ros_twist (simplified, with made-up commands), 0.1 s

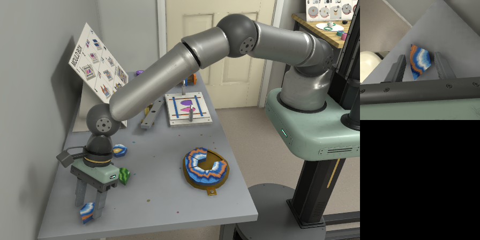R 732 334 24, 27 30 -91, 75 -67 0, 52. Camera 572 840 612, -10 -82 -57, -99 13 0

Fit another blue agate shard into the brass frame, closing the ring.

twist: {linear: {x: 0.000, y: 0.000, z: 0.000}, angular: {x: 0.00, y: 0.00, z: 0.00}}
gripper: {position: 0.034}
